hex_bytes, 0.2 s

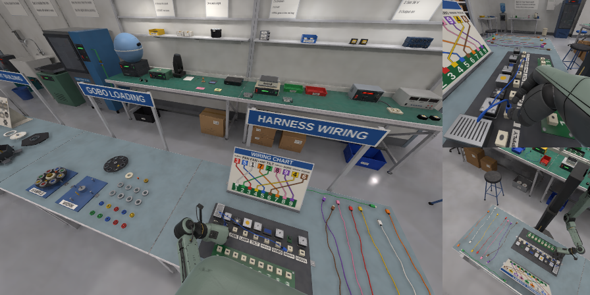R 16 878 336, 23 84 50, 91 0 -42, 6, tips 20 38 149, 22 71 150, 8 54 76, -14 52 67. Base. Head -68 42. Camera 1740, 0 67 74, 100 0 0

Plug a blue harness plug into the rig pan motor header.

88B81F5E58257D57C1F408008008008008008008007F381A8007F3821800800800800800
